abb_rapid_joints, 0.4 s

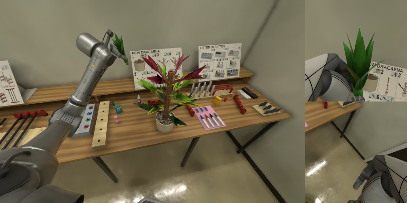R joints 89 123 -89 126 -84 85 -106, 319 -453 358, -33 33 -88, 50 -74 -46, 14, tips 15 29 134, 17 72 136, 7 47 80, -11 43 71. L joints 40 40 -6 112 27 -86 87, 746 326 439, 53 -52 -67, -72 -69 -4, 16, tips 16 -34 134, 25 -66 135, 7 -67 135, -12 -47 60. Torso joints 748. Base. Camera 135 17 712, 71 16 -69, 22 -98 0
T_ROB_R: MoveAbsJ [88.8,123.0,-89.1,126.4,-84.1,85.0,-105.9], vmax, fine, tool0;
T_ROB_R: g_MoveTo 13.7;
T_ROB_R: Set_thumb [15.0,29.3,134.4];
T_ROB_R: Set_index [16.6,71.7,135.6];
T_ROB_R: Set_middle [7.1,46.7,80.0];
T_ROB_R: Set_ring [-10.8,43.1,71.1];
T_ROB_L: MoveAbsJ [40.4,39.6,-5.9,111.6,27.1,-85.9,87.4], vmax, fine, tool0;
T_ROB_L: g_MoveTo 15.7;
T_ROB_L: Set_thumb [15.9,-34.4,133.9];
T_ROB_L: Set_index [25.2,-65.5,135.0];
T_ROB_L: Set_middle [7.1,-67.2,135.2];
T_ROB_L: Set_ring [-11.6,-47.1,60.1];
Set_torso [748.1];
Set_base [0.0,0.0,0.0];

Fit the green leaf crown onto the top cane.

T_ROB_R: MoveAbsJ [88.7,123.0,-89.2,126.4,-84.1,84.9,-105.9], vmax, fine, tool0;
T_ROB_R: Set_thumb [15.4,29.5,134.5];
T_ROB_R: Set_index [16.5,71.5,135.6];
T_ROB_R: Set_middle [7.1,46.8,80.2];
T_ROB_R: Set_ring [-10.9,43.1,71.2];
T_ROB_L: MoveAbsJ [49.2,39.9,-6.4,112.8,36.3,-87.9,82.5], vmax, fine, tool0;
T_ROB_L: g_MoveTo 1.2;
T_ROB_L: Set_thumb [14.9,-47.5,129.9];
T_ROB_L: Set_index [24.2,-59.5,133.1];
T_ROB_L: Set_middle [6.8,-60.2,132.3];
T_ROB_L: Set_ring [-11.6,-47.2,60.2];
Set_base [-0.1,-0.1,0.0];
